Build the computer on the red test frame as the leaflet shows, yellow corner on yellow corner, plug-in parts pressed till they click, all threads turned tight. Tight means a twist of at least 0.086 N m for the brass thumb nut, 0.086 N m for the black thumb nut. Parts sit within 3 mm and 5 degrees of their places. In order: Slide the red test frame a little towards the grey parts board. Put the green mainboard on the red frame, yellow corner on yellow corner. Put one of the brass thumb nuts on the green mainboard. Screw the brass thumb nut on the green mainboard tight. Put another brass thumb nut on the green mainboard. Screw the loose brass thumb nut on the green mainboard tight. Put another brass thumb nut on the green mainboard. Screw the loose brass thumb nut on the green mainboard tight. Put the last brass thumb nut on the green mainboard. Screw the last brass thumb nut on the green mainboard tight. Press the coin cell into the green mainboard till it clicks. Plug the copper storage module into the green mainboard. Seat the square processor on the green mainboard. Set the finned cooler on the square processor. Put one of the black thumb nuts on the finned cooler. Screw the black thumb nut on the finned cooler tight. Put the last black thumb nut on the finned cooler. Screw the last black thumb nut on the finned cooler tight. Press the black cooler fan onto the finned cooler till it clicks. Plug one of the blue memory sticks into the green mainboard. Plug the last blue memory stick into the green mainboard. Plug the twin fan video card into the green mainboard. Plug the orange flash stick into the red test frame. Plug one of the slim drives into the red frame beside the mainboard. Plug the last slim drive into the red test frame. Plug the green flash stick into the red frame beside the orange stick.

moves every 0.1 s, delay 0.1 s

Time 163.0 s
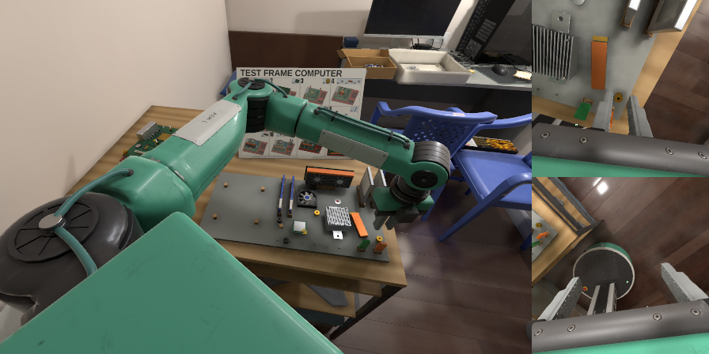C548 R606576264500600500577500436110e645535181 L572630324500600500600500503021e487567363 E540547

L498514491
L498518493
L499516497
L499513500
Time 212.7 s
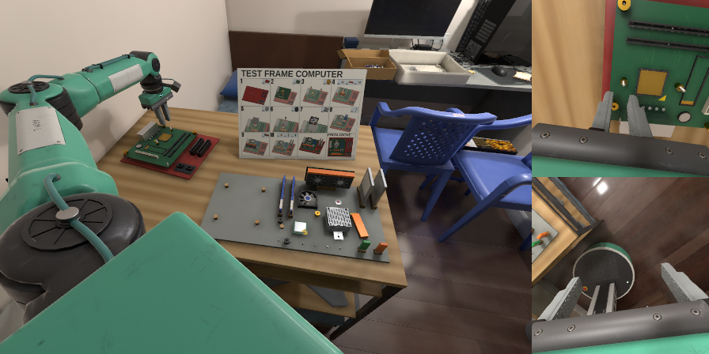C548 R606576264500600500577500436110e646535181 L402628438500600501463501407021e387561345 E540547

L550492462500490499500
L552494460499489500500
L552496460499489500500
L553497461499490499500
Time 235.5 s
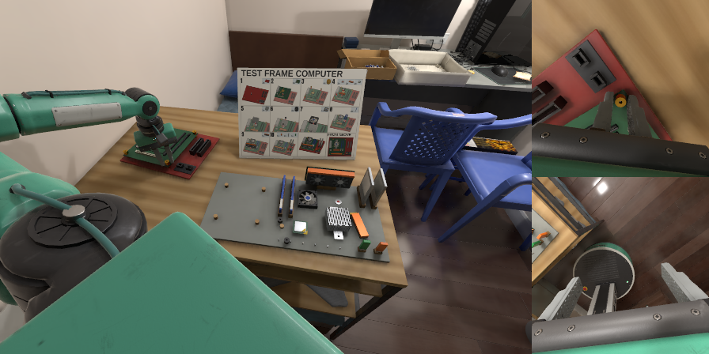C548 R606576264500600500577500436110e646535182 L415635389501600500413501450018e364550316 E540547

L500499499500443500500e501502502
L500499499500441500500
L500499499500440500500
L500499499499440500500e500502501
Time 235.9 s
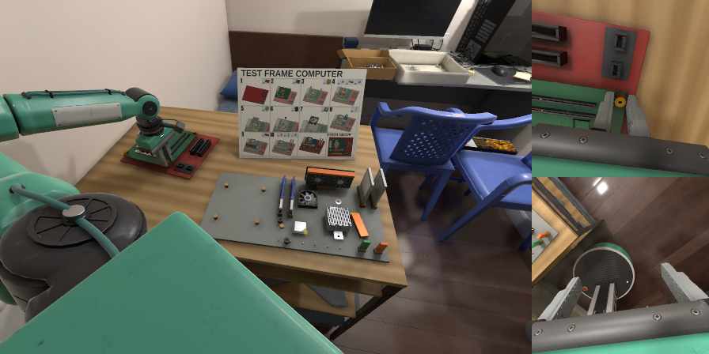C548 R606576264500600500577500436110e646535182 L414635389501600501477501403018e364550316 E540547

L500499499499440500500
L500498499500440500500
L500499499500440500500
L500498499500440500500e501502502
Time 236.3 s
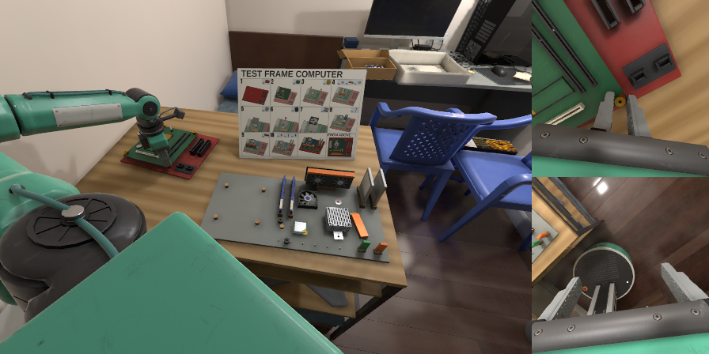C548 R606576264500600500577500436110e646535182 L414636389501600500559500420018e364551316 E540547

L500499499500440500500
L500499499500440500500
L500499498500440500500
L500498499500440499500e500502500
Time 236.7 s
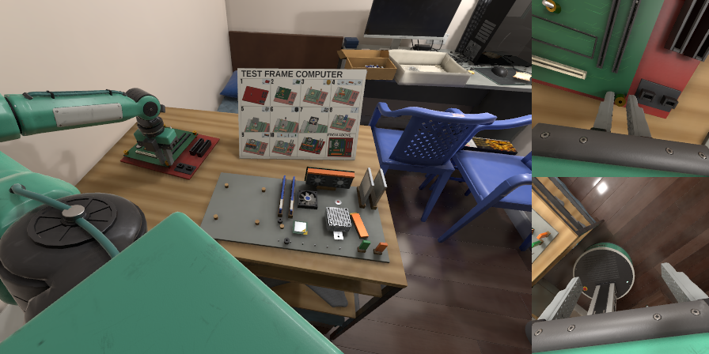C548 R606576264500600500577500436110e646535182 L414636389501600500600499504018e364550316 E540547

L500498499500440499500
L500499499500440500500
L500499498499441500500
L500499498500445500500e501502502
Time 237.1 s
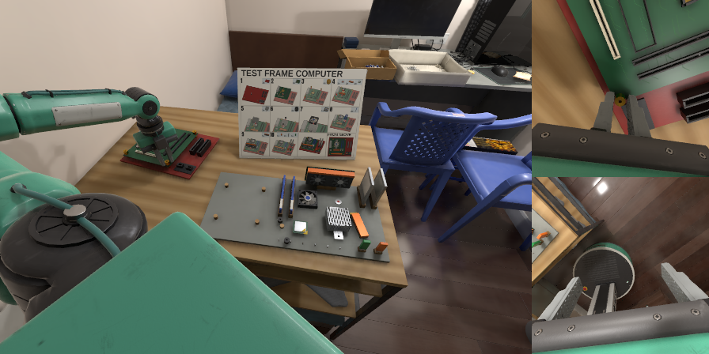C548 R606576264500600500577500436110e646535182 L414635389501600500562500579018e364550316 E540547

L500498499500464500500
hold
hold
hold
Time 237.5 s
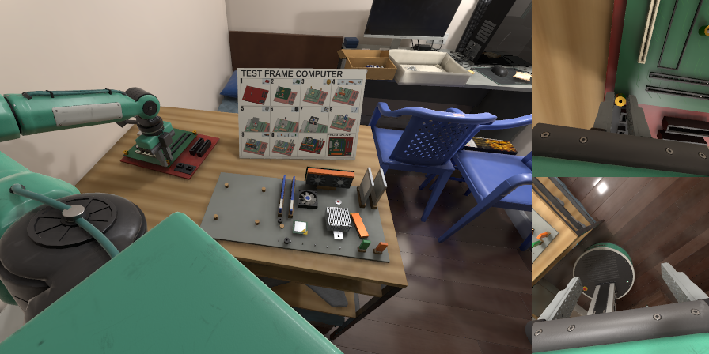C548 R606576264500600500577500436110e646535182 L414635389501600500534500594018e364551316 E540547

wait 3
L500500498
hold
L500499499
hold
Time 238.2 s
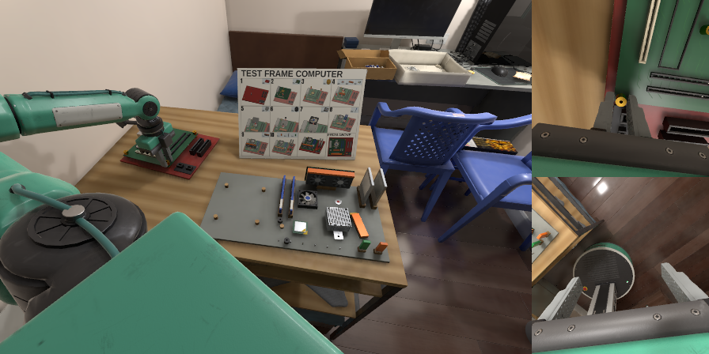C548 R606576264500600500577500436110e646535182 L414636389501600500534500594018e364551316 E540547

L500498499500500500492
L500499499500502500500
L500499499500507500500
L500499499501524500500
L500499499501542500496
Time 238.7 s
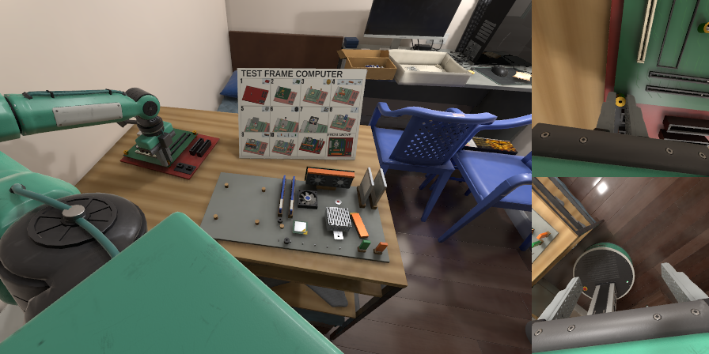C547 R606576264500600500577500436110e646535182 L414636389501600500538500592013e364551316 E540547

L500499499501552500500
L500499499500553500500e500504501
L500499499500554500500
L500499500500554500500
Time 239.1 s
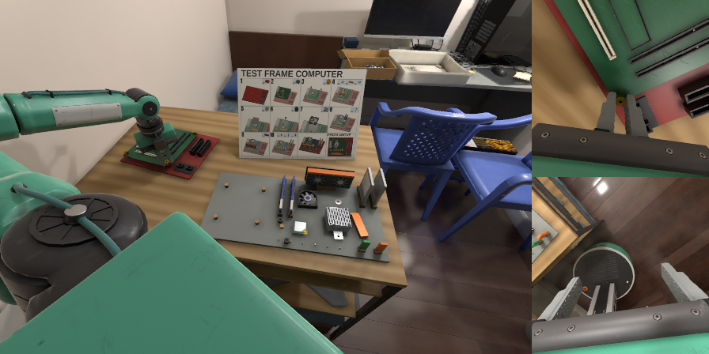C548 R606576264500600500577500436110e646535182 L414636389501600500588499548013e364551316 E540547

L500499499501554500500
L500499499501554500500
L500499499501554500500e500502500
L500499499500554500500
